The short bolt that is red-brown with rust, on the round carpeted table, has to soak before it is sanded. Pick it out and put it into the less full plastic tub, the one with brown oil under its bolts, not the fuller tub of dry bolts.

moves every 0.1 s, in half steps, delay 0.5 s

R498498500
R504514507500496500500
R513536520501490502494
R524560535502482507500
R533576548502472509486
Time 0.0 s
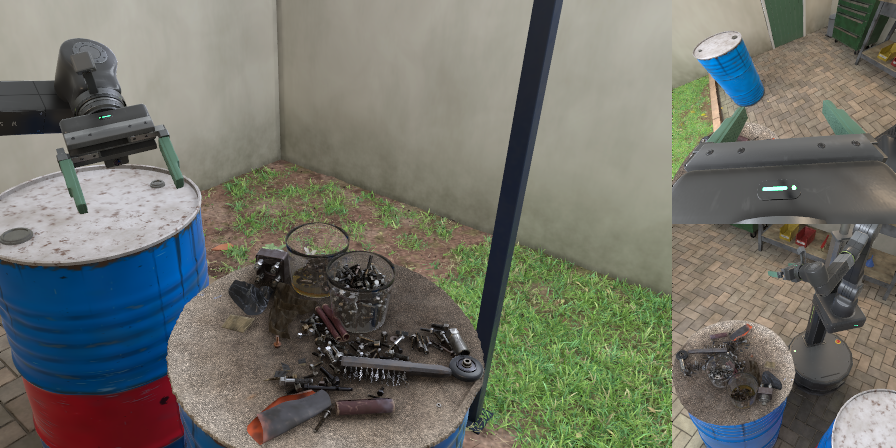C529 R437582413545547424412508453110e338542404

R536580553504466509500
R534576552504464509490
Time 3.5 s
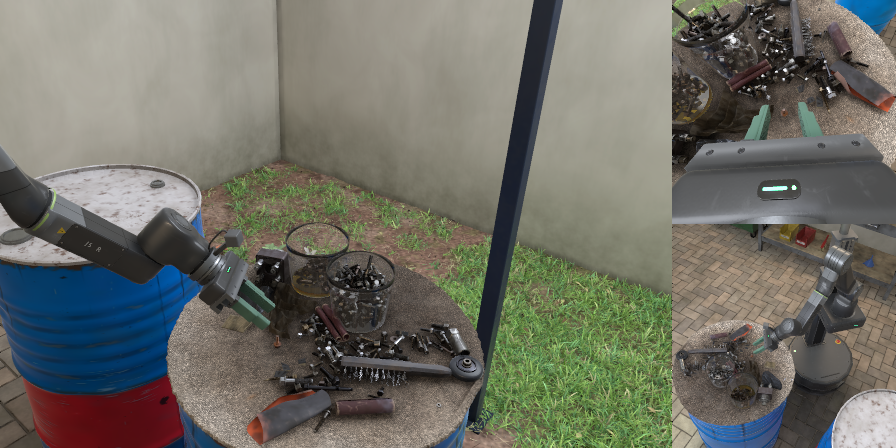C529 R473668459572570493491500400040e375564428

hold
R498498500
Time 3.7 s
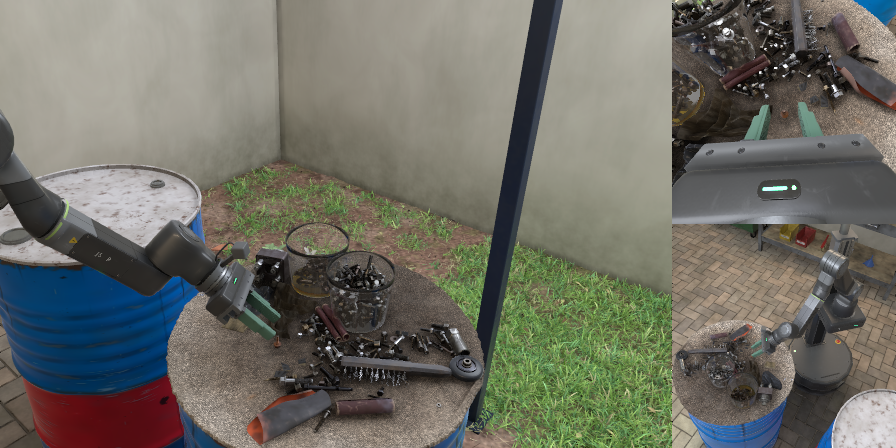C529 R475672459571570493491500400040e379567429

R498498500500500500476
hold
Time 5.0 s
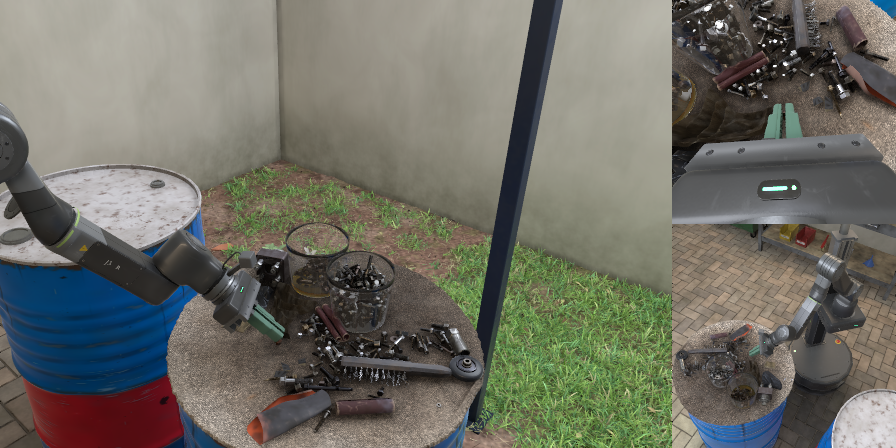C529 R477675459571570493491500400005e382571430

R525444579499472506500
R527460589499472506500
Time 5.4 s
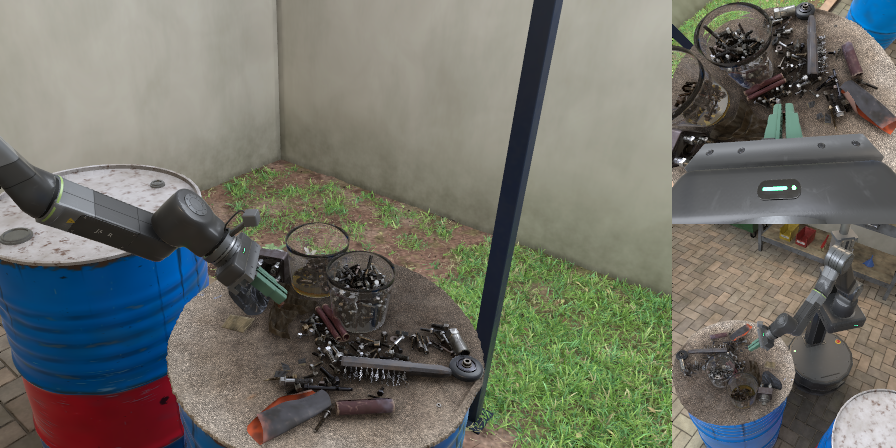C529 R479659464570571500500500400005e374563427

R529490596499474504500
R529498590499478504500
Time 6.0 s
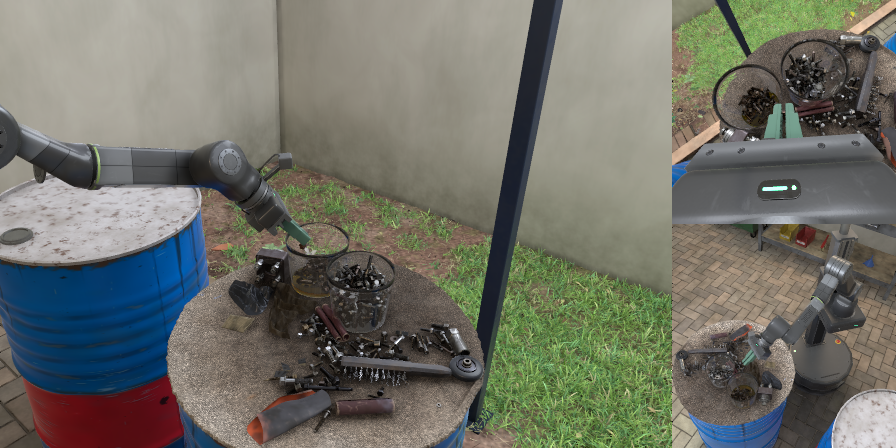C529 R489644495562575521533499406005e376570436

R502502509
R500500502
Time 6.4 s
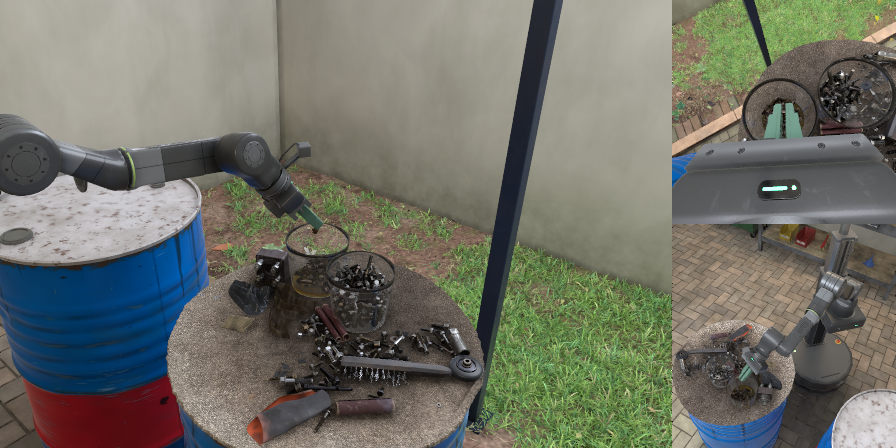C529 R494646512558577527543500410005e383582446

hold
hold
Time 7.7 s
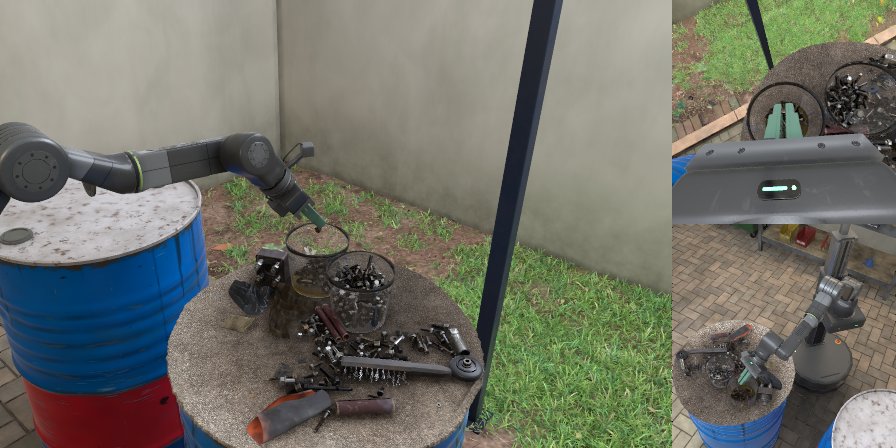C529 R495647514557577528543500410005e384586448

R501534496
R500522498500500502500
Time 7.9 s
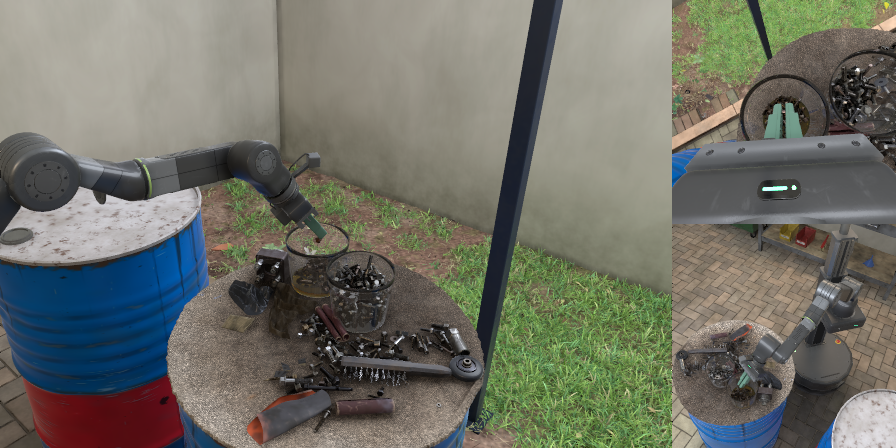C529 R495655514552582525543500410005e387591450

hold
R499500498
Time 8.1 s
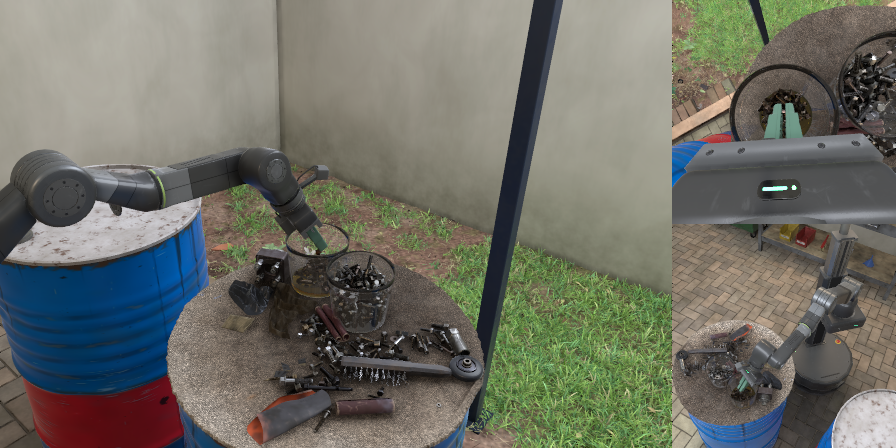C529 R496663514545587521543500410005e391599452

hold
R499500498
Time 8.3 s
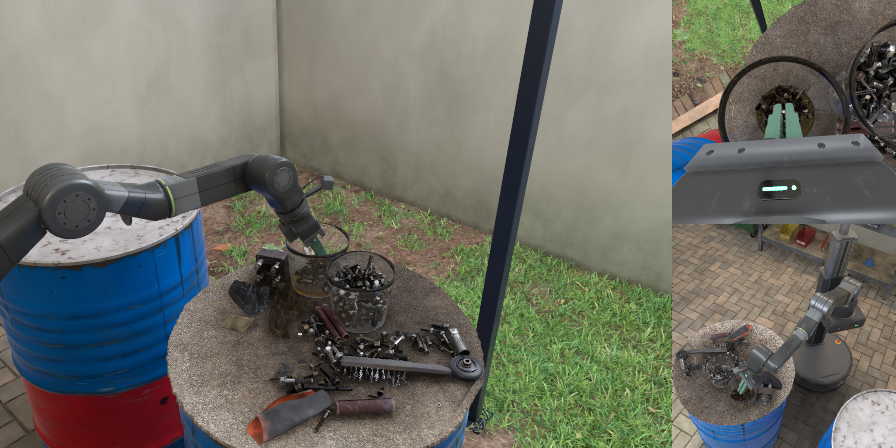C529 R496668514541589520543500410005e393605454

hold
hold
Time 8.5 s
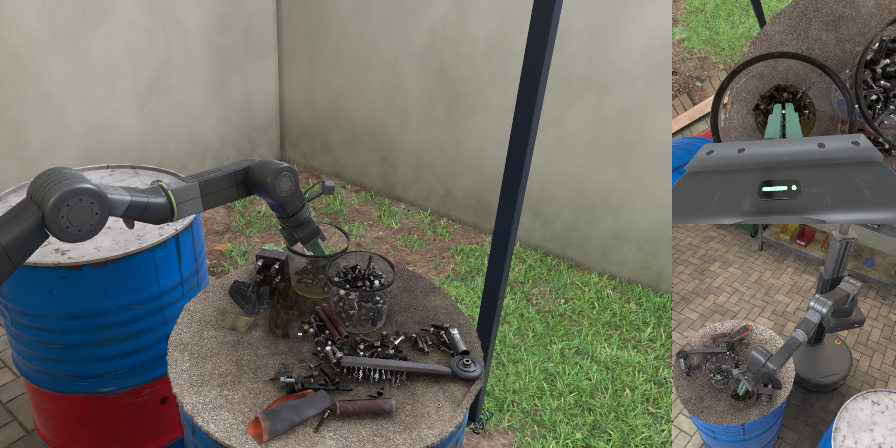C529 R496670514541589520543500410005e394607454

R499498498500500498523
hold
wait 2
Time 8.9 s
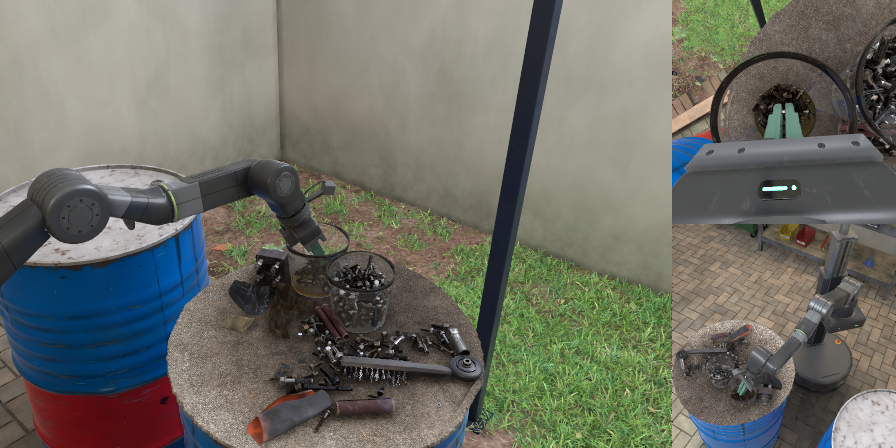C529 R496670514540589520543500410005e394607454

hold
hold
R499486498
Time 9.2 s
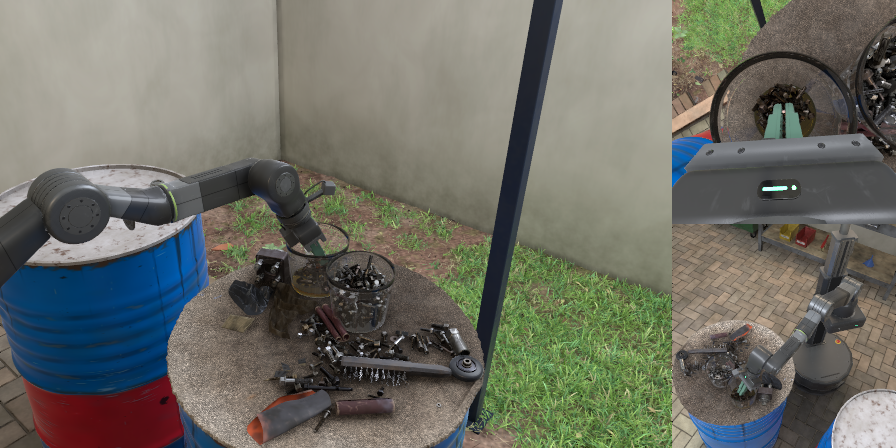C529 R496670514541589519543500410005e394607454

R495460497
R491430494504500493500
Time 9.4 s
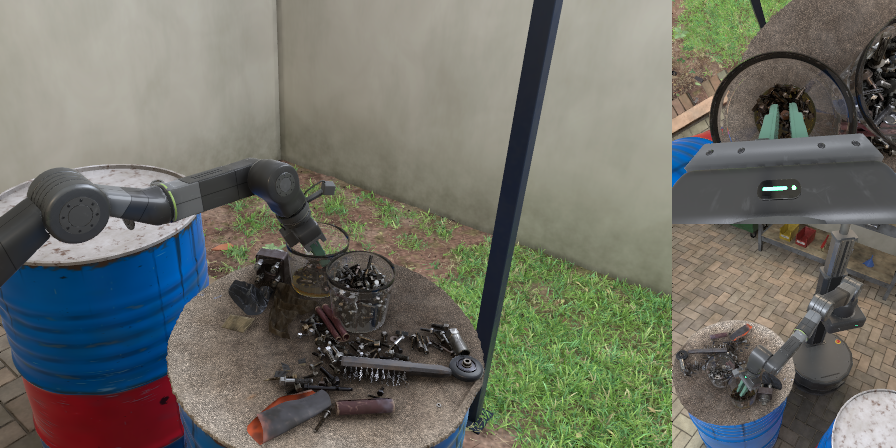C529 R496670514541589519543500410025e394607454

R487408493508500485500
R480400489509500482537
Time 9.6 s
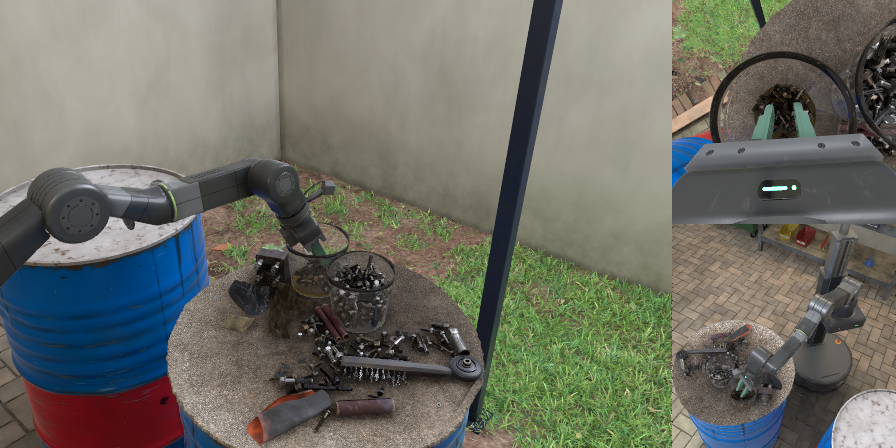C529 R496670514541589519543500410028e394607454

R472402487510500478500
R463412482510500478540
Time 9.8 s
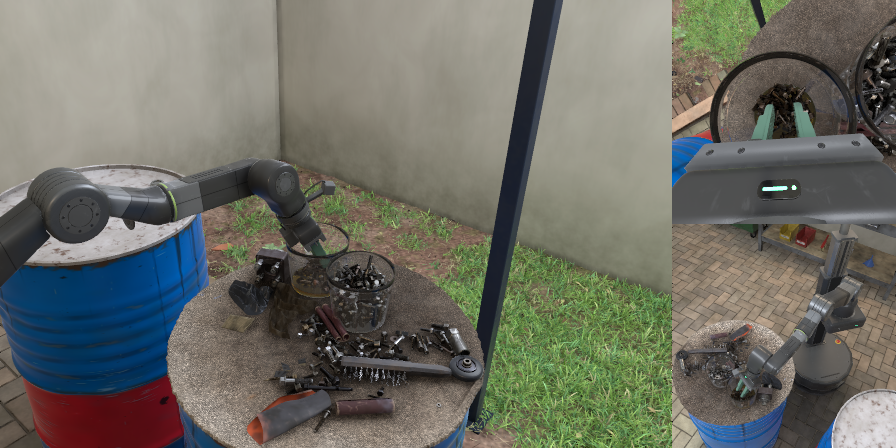C529 R496669514541589519543500410028e394607454

R456428478509500482540
R458448479507500487540
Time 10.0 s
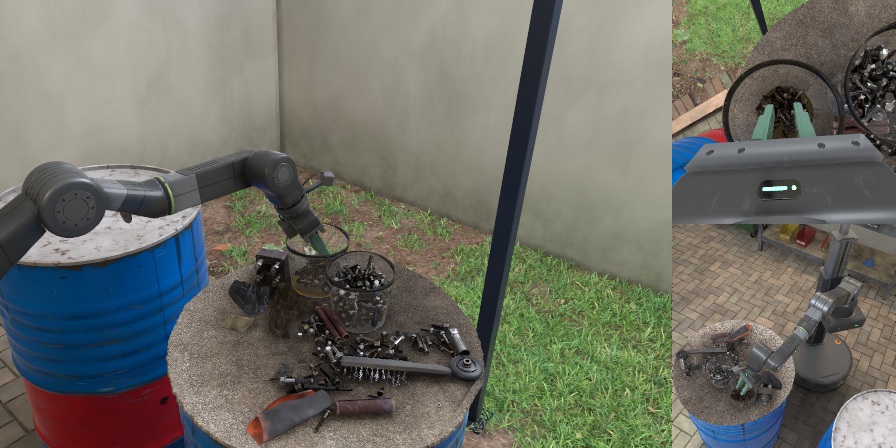C529 R496662514543588520543500410028e392602453

R464466480504500491540
R473480485501500494540
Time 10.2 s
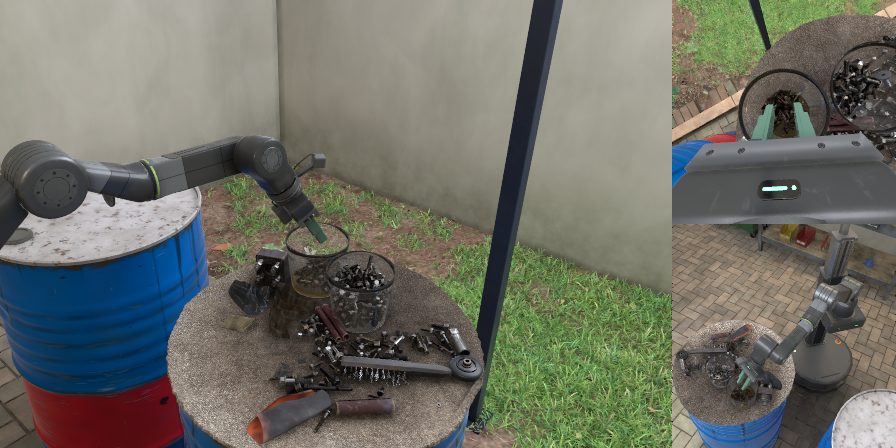C529 R495654513547585523543500410028e388592450

R487492495500500498540
R496498499500500500532
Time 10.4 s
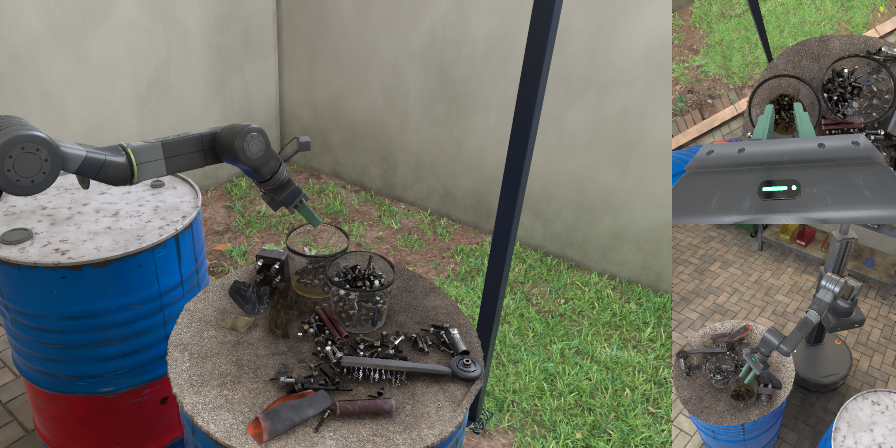C529 R490642511556579527543500410028e381580446

hold
hold
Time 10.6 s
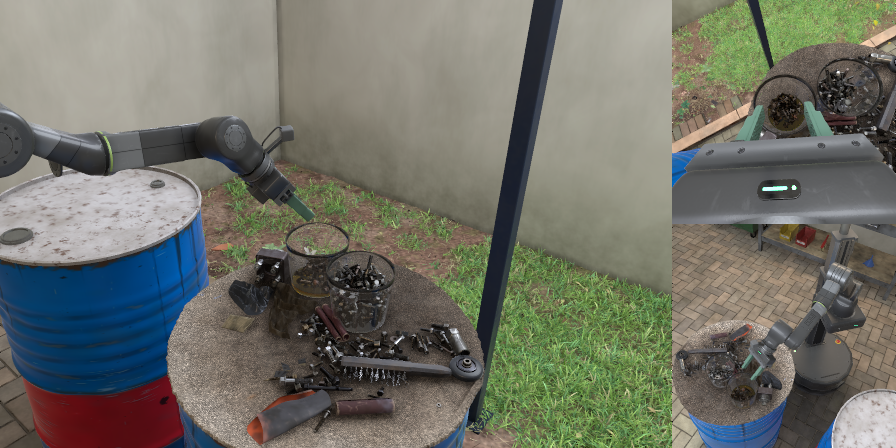C529 R485636509560575529543500410067e376573442

hold
hold
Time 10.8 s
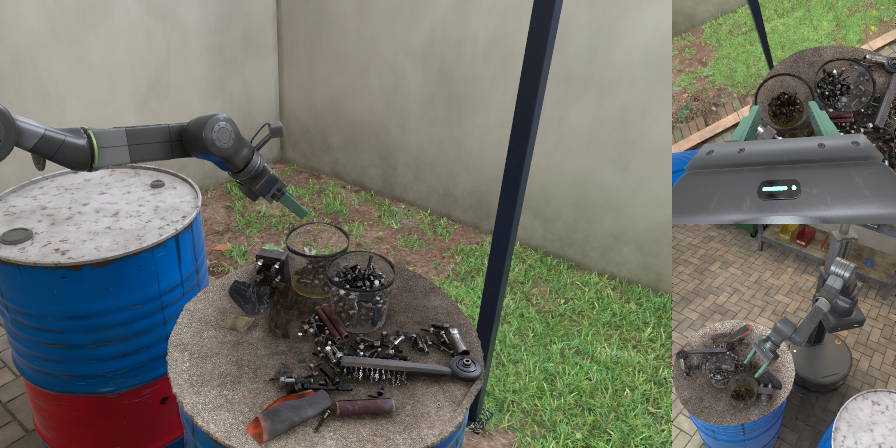C529 R482634507562573529543500410077e372569439

hold
hold
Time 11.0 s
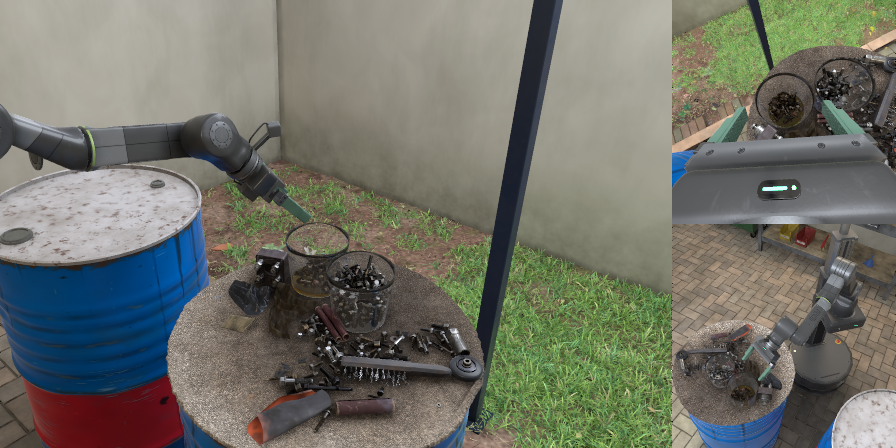C529 R482634508562573529543500410109e372569440

hold
hold
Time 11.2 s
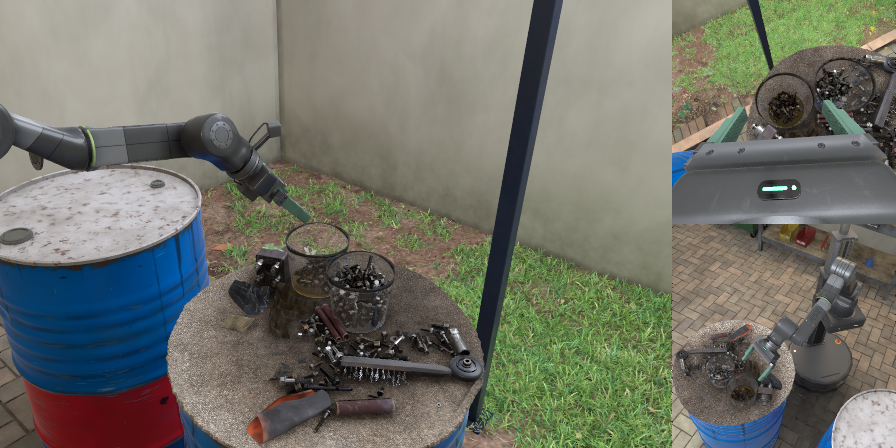C529 R482634508562573529543500410109e372569439

hold
hold
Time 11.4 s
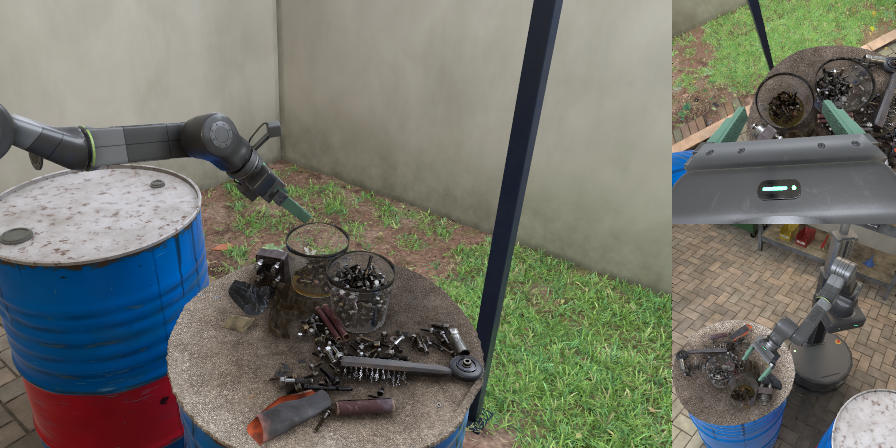C529 R482634508562573529543500410109e372569439

hold
hold
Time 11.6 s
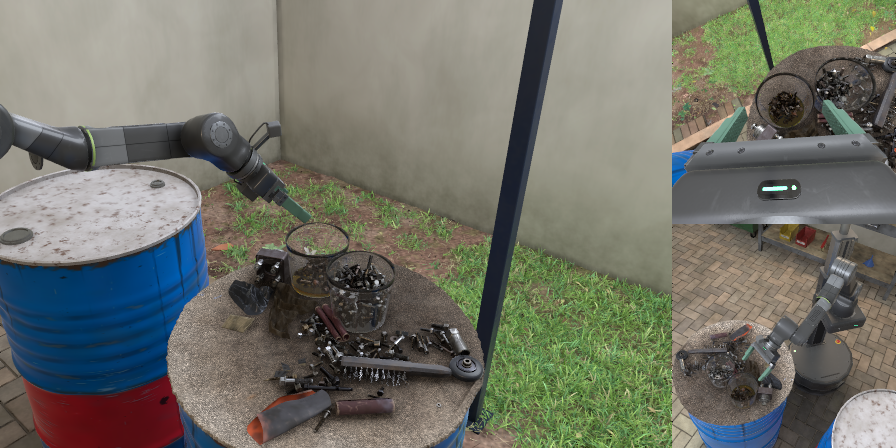C529 R482634508562573529543500410109e372569439

hold
hold
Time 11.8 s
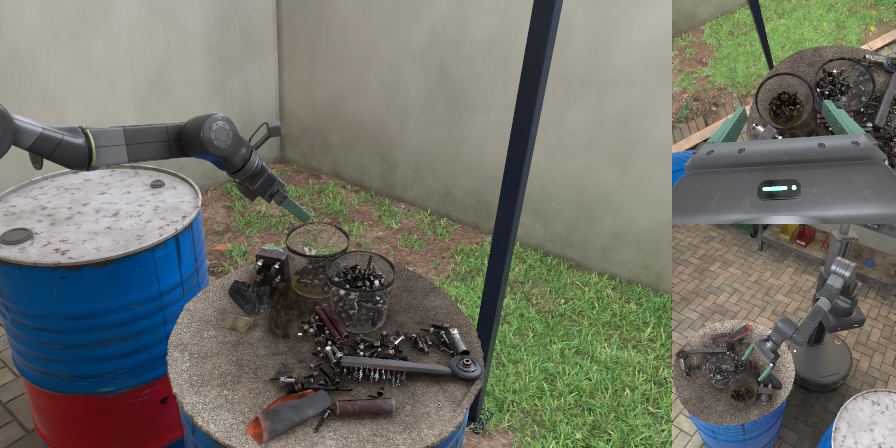C529 R482634508561573529543500410109e372569439

done
